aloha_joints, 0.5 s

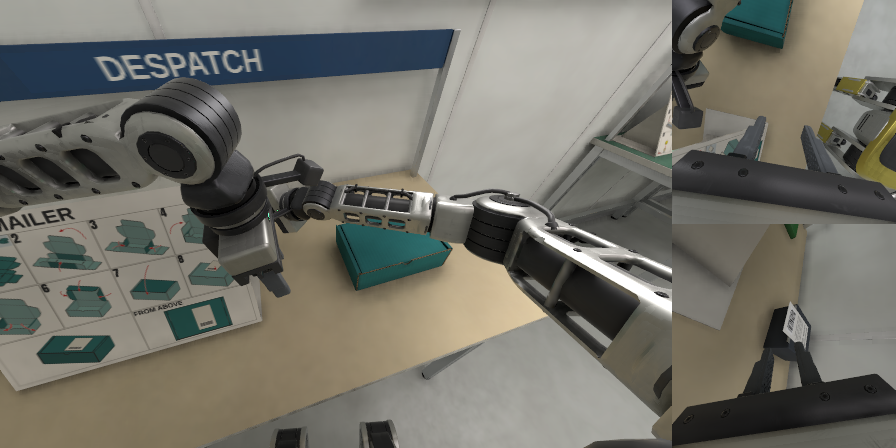R joints 68 10 -88 76 54 -23 -70, 540 163 936, 43 77 -48, 28 39 87, 30. L joints 87 36 -76 131 93 -93 20, 304 69 1030, 4 -13 -99, -97 -25 0, 50. Torso joints 437. Base. Head -3 46. Camera 121 -4 1311, 70 -4 -72, -6 -100 0
[1.518, 0.622, -1.330, 2.285, 1.626, -1.628, 0.347, 0.45, 1.180, 0.170, -1.534, 1.333, 0.940, -0.400, -1.216, 0.27, 0.437, 0.000, 0.000, 0.000, -0.059, 0.799]

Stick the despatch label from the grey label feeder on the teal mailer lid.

[1.517, 0.622, -1.331, 2.285, 1.625, -1.627, 0.346, 0.45, 1.219, 0.097, -1.620, 1.203, 1.101, -0.244, -1.357, 0.27, 0.437, 0.000, 0.000, 0.000, -0.058, 0.799]
